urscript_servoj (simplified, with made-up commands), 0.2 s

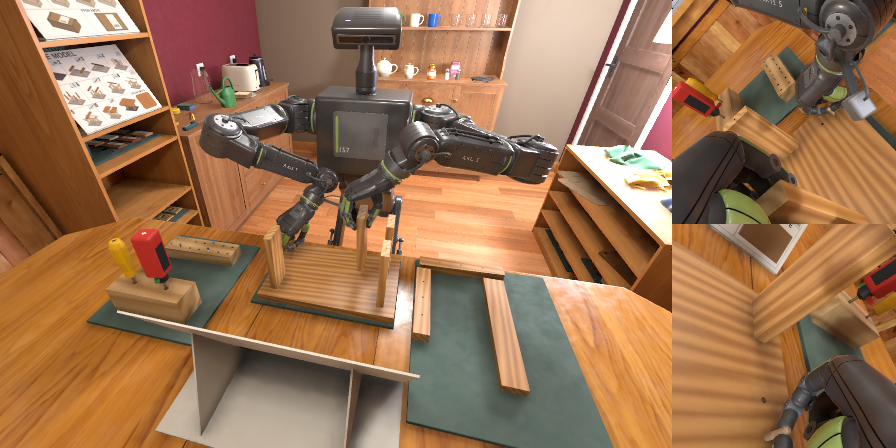R joints 97 20 -122 132 55 -104 141, 360 -143 812, 1 -20 -98, 87 -47 11, 0, tips 18 37 106, 20 52 108, 7 44 64, -11 42 57, -22 41 52. L joints 90 43 -76 107 106 -68 -28, 430 69 983, 8 0 -100, -1 100 0, 12, tips 15 -31 124, 25 -58 126, 5 -58 126, -12 -58 120, -28 -57 109. Torso joints 347. Base. Camera 1055 164 1397, -81 -20 -56, -24 97 0
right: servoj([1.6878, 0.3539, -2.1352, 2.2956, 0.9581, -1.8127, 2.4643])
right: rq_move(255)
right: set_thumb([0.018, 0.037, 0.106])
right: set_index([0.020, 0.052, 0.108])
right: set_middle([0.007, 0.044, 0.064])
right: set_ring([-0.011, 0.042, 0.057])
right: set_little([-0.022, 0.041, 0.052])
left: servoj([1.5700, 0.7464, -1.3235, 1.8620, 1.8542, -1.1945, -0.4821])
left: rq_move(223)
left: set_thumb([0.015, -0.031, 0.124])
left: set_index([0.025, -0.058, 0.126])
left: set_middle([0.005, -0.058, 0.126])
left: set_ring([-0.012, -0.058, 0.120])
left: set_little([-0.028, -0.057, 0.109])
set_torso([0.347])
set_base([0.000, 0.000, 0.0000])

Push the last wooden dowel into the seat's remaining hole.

right: servoj([1.6815, 0.3536, -2.1410, 2.2910, 0.9499, -1.8104, 2.4651])
right: set_thumb([0.019, 0.044, 0.103])
right: set_index([0.021, 0.048, 0.105])
right: set_middle([0.007, 0.045, 0.063])
right: set_little([-0.022, 0.042, 0.051])
left: servoj([1.5705, 0.7456, -1.3232, 1.8605, 1.8548, -1.1954, -0.4826])
left: rq_move(255)
left: set_thumb([0.021, -0.069, 0.106])
left: set_index([0.019, -0.035, 0.115])
left: set_middle([0.005, -0.050, 0.123])
left: set_ring([-0.012, -0.053, 0.118])
set_base([0.000, 0.000, -0.0001])
